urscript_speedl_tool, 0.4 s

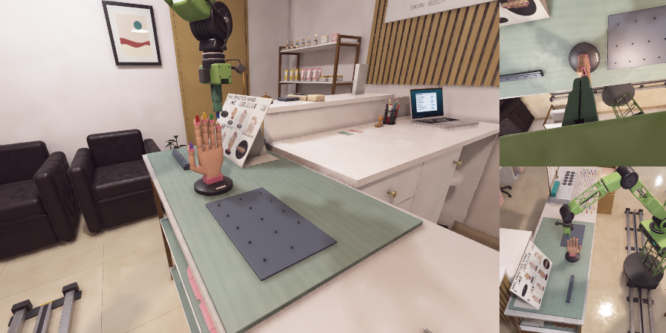R -101 106 711, 0 100 0, 59 0 -81, 0. Base. Camera 362, -1 37 93, 100 3 0

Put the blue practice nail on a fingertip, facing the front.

speedl(in_tool([-0.001, 0.005, 0.006, 0.00, 0.00, 0.00]), a=5)
rq_move(255)
set_base([0.000, 0.000, 0.000])
